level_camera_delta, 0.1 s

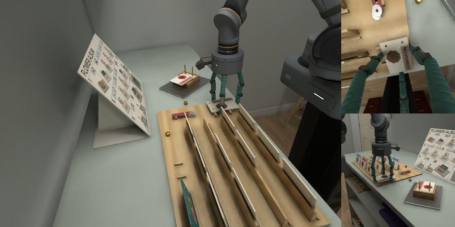R 160 434 652, 0 100 0, -63 0 78, 87. Camera 461, -5 58 82, 100 9 0

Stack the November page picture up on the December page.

R500496500500500500489
